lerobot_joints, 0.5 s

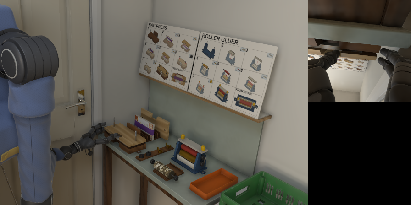R joints 1 -6 -51 82 68 19 -89, 699 90 51, 93 -26 25, 27 96 -2, 113, tips 0 -68 176, 15 68 178, -15 67 178. Torso joints 803. Base. Camera -421 -1088 837, 74 57 -35, 63 -78 5
{"j1.pos": 0.8, "j2.pos": -5.9, "j3.pos": -51.3, "j4.pos": 81.7, "j5.pos": 67.5, "j6.pos": 18.9, "j7.pos": -89.2, "grip.pos": 74, "thumb_x.pos": 0.0, "thumb_y.pos": -68.3, "thumb_z.pos": 176.3, "index_x.pos": 15.2, "index_y.pos": 68.4, "index_z.pos": 177.7, "middle_x.pos": -15.2, "middle_y.pos": 66.8, "middle_z.pos": 177.9, "t1.pos": 803.4, "forward.pos": 0.0, "left.pos": 0.0, "turn_left.pos": 0.0}

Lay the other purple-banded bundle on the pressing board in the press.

{"j1.pos": 0.0, "j2.pos": -5.7, "j3.pos": -51.9, "j4.pos": 82.7, "j5.pos": 68.0, "j6.pos": 19.2, "j7.pos": -89.8, "grip.pos": 72, "thumb_x.pos": 0.0, "thumb_y.pos": -66.8, "thumb_z.pos": 176.5, "index_x.pos": 15.2, "index_y.pos": 65.3, "index_z.pos": 177.9, "middle_x.pos": -15.2, "middle_y.pos": 66.2, "middle_z.pos": 177.7, "t1.pos": 803.5, "forward.pos": 0.0, "left.pos": -0.1, "turn_left.pos": 0.0}
